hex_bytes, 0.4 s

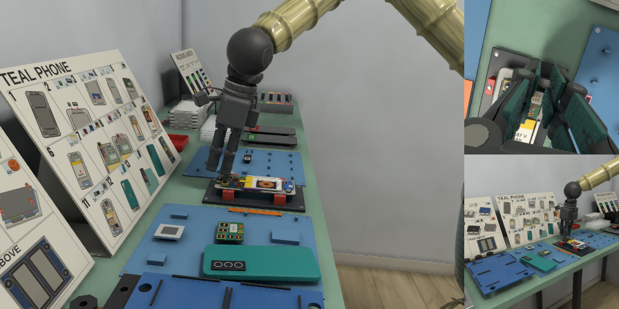R -12 280 734, -21 98 3, 11 0 99, 14. Camera 338, 1 34 94, 100 -4 0

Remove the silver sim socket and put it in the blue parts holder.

7EDA1B798800800800ECE
